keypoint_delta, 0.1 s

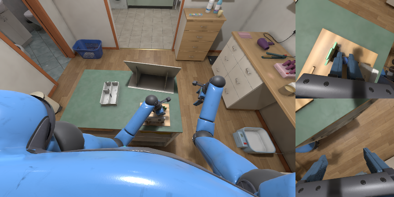R 366 674 411, -6 99 14, 39 -11 91, 94. L 115 745 332, 41 91 9, 22 0 -98, 17. Base. Camera 790, 0 85 52, 100 0 0

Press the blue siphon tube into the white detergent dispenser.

R500500500 L500494500497501517504501484 B500500500
